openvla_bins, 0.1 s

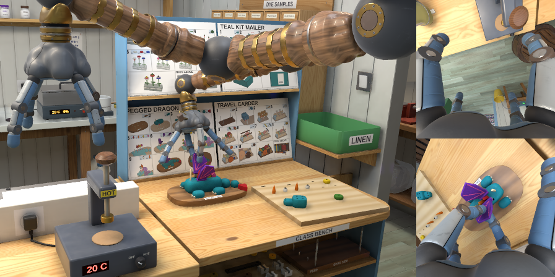R -38 75 1637, 17 98 -14, -43 20 88, 3, tips 0 -12 179, 137 0 165, 0 11 179, -138 0 164. L -309 -20 936, -4 97 26, 54 -20 82, 195, tips 0 110 179, 110 0 179, 0 -110 179, -110 0 179. Base. Camera 1490, 4 -97 -26

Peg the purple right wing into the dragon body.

128 128 128 132 128 129 0 128 128 128 128 128 128 128 128 128 128 128 128 128 128 128 128 128 128 255 128 128 128 128 128 128 128 128 128 128 128 128 128 128 128
